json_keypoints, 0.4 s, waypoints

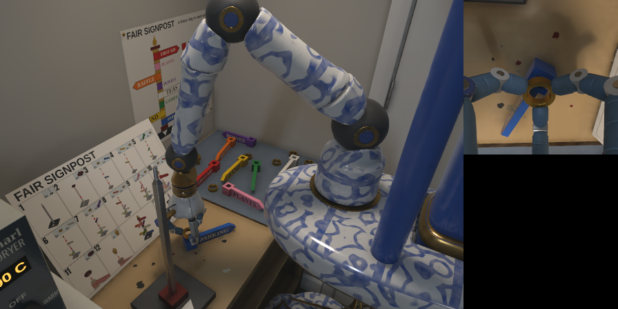R 393 181 45, 0 0 -100, 85 -53 0, 26, tips 0 -23 132, 18 10 132, -18 10 132. Base. Camera -40 668 715, 44 -71 -54, -85 -53 1
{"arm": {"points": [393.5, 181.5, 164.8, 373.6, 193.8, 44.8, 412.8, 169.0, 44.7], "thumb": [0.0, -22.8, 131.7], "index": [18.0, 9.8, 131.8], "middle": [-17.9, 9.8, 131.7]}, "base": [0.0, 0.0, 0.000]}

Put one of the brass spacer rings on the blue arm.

{"arm": {"points": [393.2, 180.2, 149.1, 379.9, 188.6, 29.1, 406.5, 171.8, 29.1], "thumb": [0.0, -17.7, 129.1], "index": [11.0, 5.1, 127.1], "middle": [-10.8, 5.1, 127.7]}, "base": [0.1, 0.0, 0.000]}
